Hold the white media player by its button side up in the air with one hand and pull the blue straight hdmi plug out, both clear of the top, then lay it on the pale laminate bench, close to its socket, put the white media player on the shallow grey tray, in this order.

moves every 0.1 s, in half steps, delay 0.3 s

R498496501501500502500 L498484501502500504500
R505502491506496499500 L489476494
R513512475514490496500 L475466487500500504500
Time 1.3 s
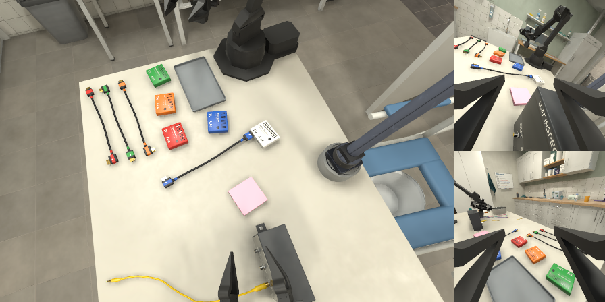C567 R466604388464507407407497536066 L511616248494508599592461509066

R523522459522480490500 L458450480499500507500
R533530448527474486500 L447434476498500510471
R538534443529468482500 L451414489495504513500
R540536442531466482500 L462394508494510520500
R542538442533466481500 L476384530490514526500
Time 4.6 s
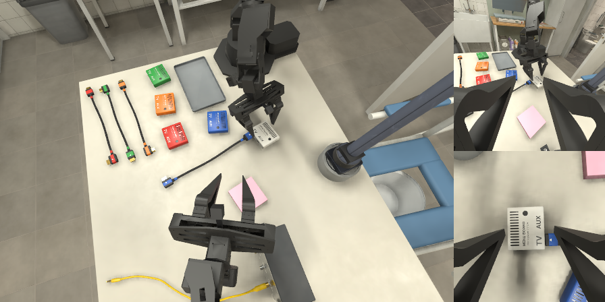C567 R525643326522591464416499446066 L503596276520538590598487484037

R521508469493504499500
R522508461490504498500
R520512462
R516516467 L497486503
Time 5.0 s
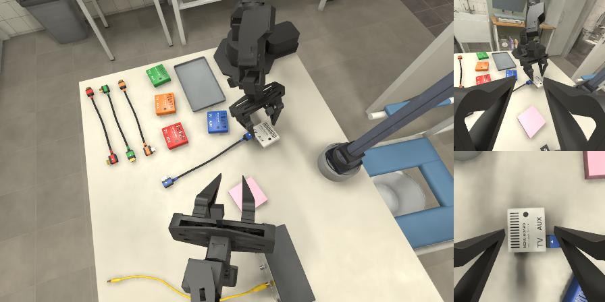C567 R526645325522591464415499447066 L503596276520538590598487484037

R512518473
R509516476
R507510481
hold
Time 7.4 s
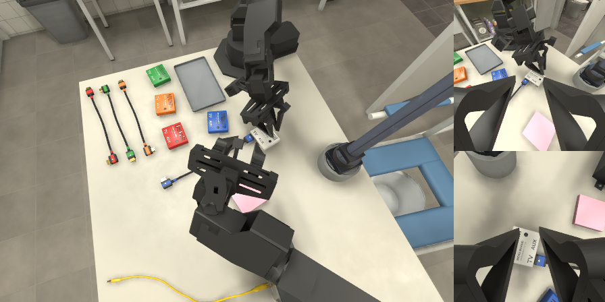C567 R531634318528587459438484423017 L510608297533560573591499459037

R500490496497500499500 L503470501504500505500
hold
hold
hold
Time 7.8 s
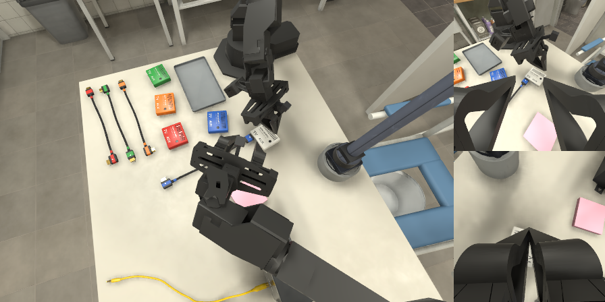C567 R531634318529587459439484423000 L510609298533561572591499459037

hold
R499490494496500500540
R499490494496500500540
R499490494496500500540
R498490495496502500540
R498490495496502502540
R498490495496502502536
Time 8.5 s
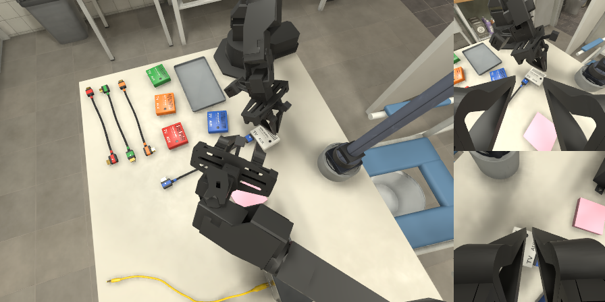C567 R531634318529587459439484423017 L510609298533561572591499459037

hold
R502490495496500500500
hold
hold
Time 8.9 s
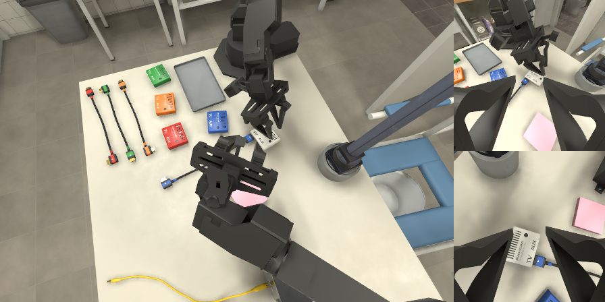C567 R531634318528587459438484423053 L510609298533561572591499459037

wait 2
R497498499499506498500
R493506503501514497500
R488514508505524496500
R484520509508530494500
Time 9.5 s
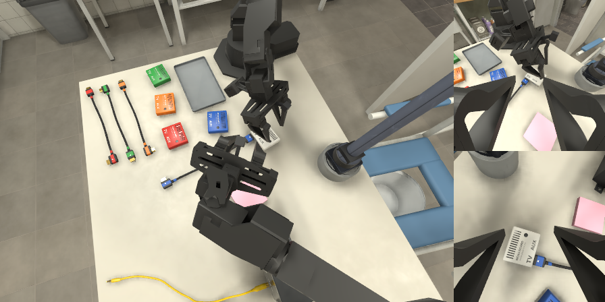C567 R531634318528587459438484423066 L510609298533561572591499459037

R485522511509534491500
R485524511509534491500
R486524513510532493500
R488522512508528494500
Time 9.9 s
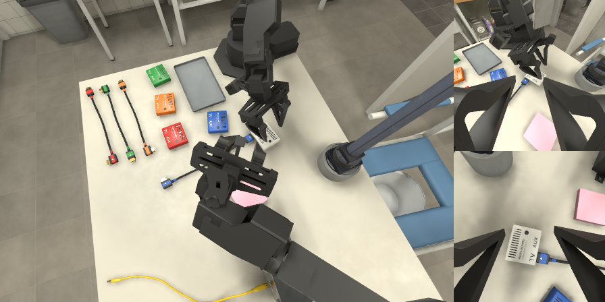C567 R529636319526588459429488431066 L510609298533561572591499459037

R489516509506522495500
R493512508505516496500
R494508505504512498500
hold
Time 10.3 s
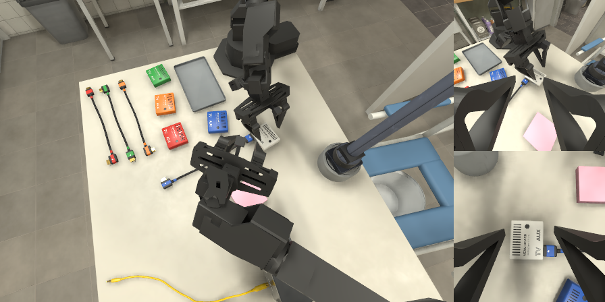C567 R528640321522589460418495444066 L510609298533561572591499459037

R496502500
hold
R499502498
R505510498499498498500
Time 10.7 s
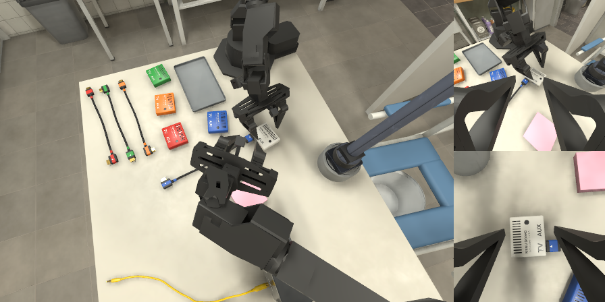C567 R527641322521589460414497449066 L510609298533561572591499459037

R512520497501498497500
R515528495501496497500
R518534492501498497500
R515532484499498498500
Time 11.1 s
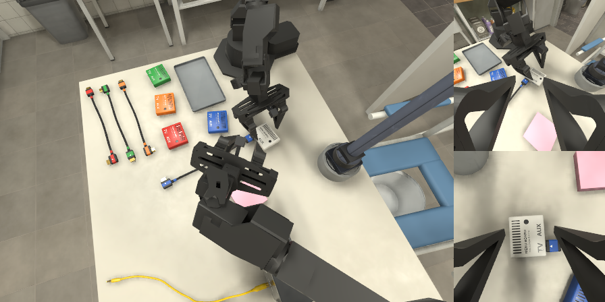C567 R527642322522589461415498448066 L510609298533561572591499459037

R512526479497500499500
R510518474496500500500
R509510472
R506502473
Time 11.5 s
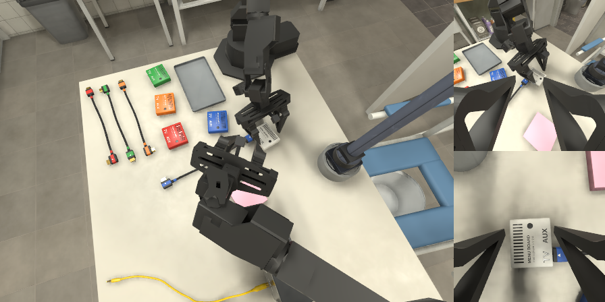C567 R529647320523589462415499447066 L510609298533561572591499459037

hold
hold
R503492488496500500500
R501492488496500500460
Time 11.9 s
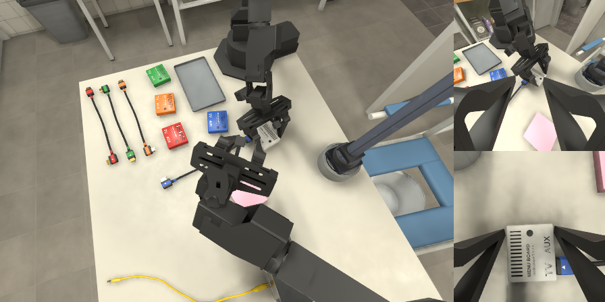C567 R530650318523589461415499447066 L510609298533561572591499459037

R501492488496500500460
R501494488496500500460
R502494490496500500490
R500488489496500500490 L503472501
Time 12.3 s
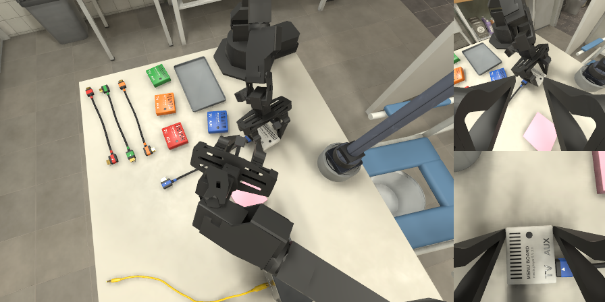C567 R530650318523589461415499447060 L510609298533561572591499459037

R501460487491498500490 L506484504
R499428483489494500500 L510498508502500504500
R498400481484484503500 L515508513
R498388481478476505500 L516512517
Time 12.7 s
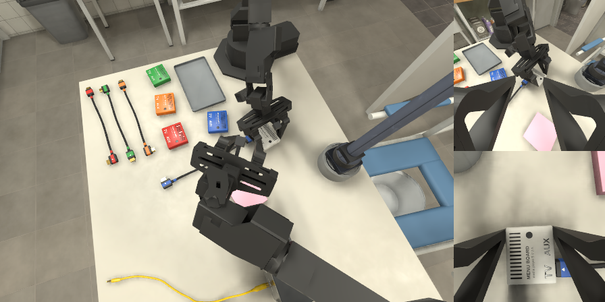C567 R530650318523589461415499447059 L510609298533561572591499459037

R502402484477468508500 L514514520502502504500
R502420486478464510500 L512514521
R505436487478462510500 L512518521502500504500
R505446487478460510500 L512526521499500503500
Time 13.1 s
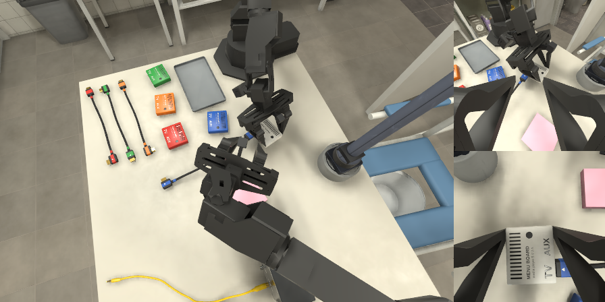C567 R531639317526588459422494438059 L512613300533561572591499459037

R506450489478460510500 L510528522
R506452489478462510500 L510528522
R506454489480466509500 L510526522
R505456487479470507500 L508522518501500502500
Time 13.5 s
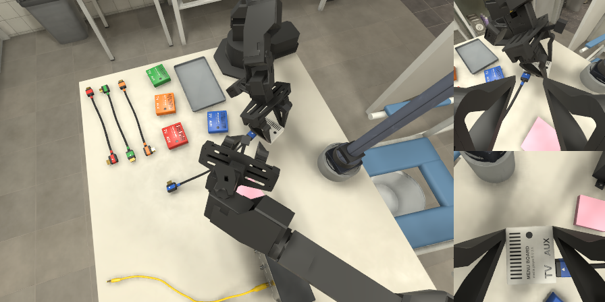C567 R532634317530586459438485423059 L513617302532562571591500459037

R503458488483476506500 L507516515
R500462489485482505500 L506510513502500504500
hold
hold
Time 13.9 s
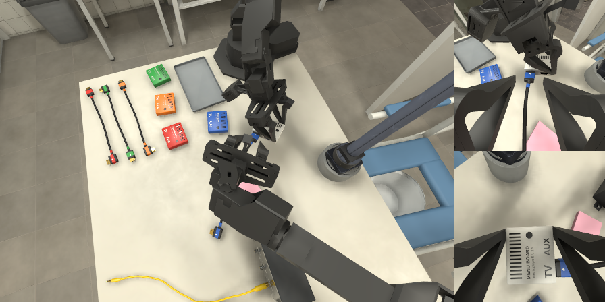C567 R532631317534585460454478414059 L514622305532563571591500459037

hold
hold
L507502510498504495500
L512510517494506487500
L514514527496504486500
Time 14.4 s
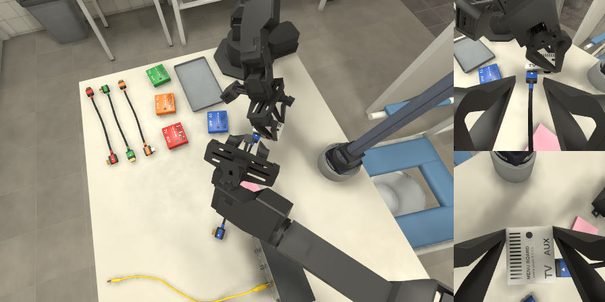C567 R532631317534585460458476412059 L514623306532563571591501459037

L514514535
R500470489 L513510538
L511504534
L506496528504500500500
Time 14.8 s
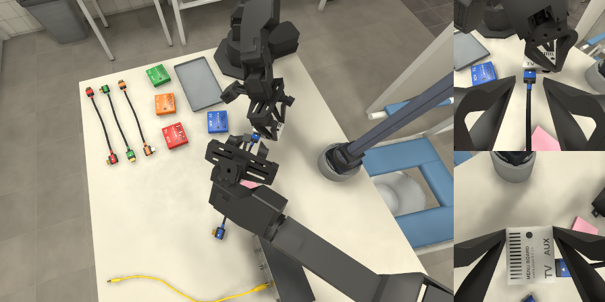C567 R532631317534585460458476412059 L516627307537563568590494457037

hold
hold
hold
L499480507505500502463
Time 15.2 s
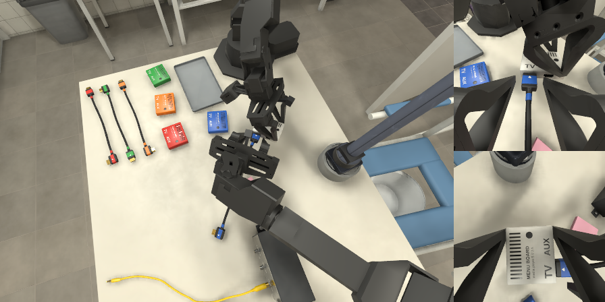C567 R532631317534585460458476412059 L518631311538563568590492457037

hold
hold
hold
hold
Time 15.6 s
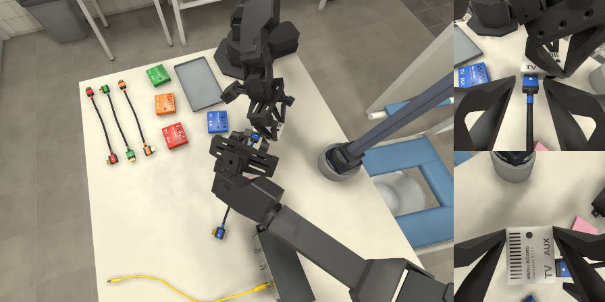C567 R532631317534585460458476412059 L518631312538563568590492457030

hold
R502474490491498500500 L495480504
R507486501497498497500 L484474490504498505500
R514502511503500497500 L471466476503494507500
R517510519508500494500 L458466464501492508500
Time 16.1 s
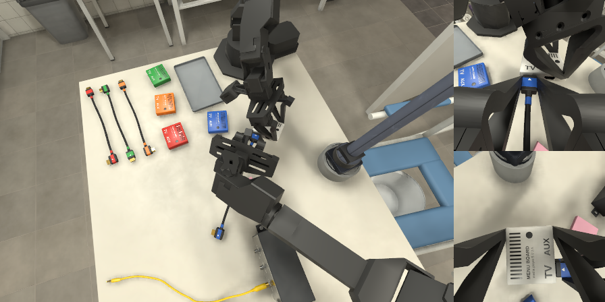C567 R532631317534585460458476413059 L518631312538562568590492457019

R520514526512502492500 L444464455500490511500
R523516531514504492500 L434462446500488511500
R526516539516504491500 L425460440500486511500
R528508538514504492500 L425456442500484511500
R519494529507500497500 L460452470
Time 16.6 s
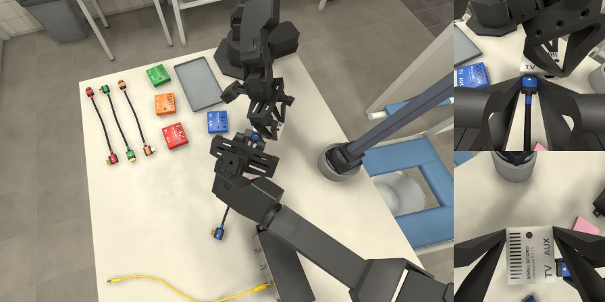C567 R533632318535585462457478412059 L517632311538563568590492457019

R514484522 L484450490
R512476517
R509476511
hold
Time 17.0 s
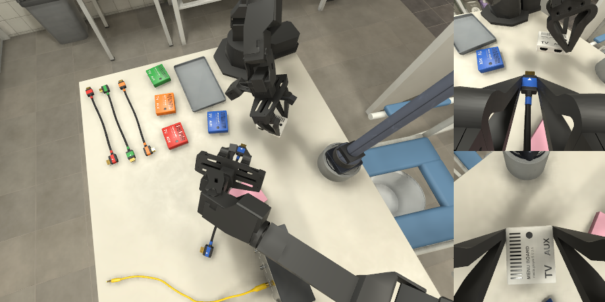C567 R536634324537587469455487411059 L508633303533565568593492463019

hold
hold
L496470511503504516509
L498492521500508524500
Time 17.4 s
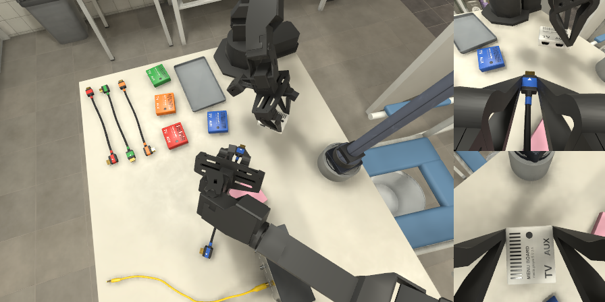C567 R537633325537588469456487411059 L508633303533565568593492463019

L499508531495514533500
L500518539493516538509
L498530538489516540500
L497534537489516540500
